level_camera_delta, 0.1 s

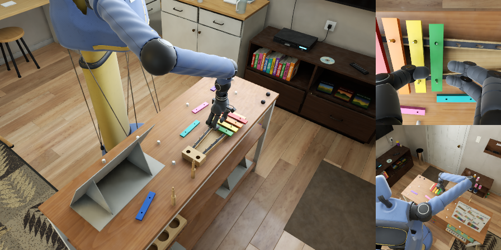R 171 1066 1102, 0 100 -1, -66 0 -75, 31, tips 0 -28 158, 15 26 161, -15 26 161. Base. Camera 1131, 0 70 72, 100 -1 0

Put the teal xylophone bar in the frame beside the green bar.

R486492503500517500501t500500500i500500499m500500499
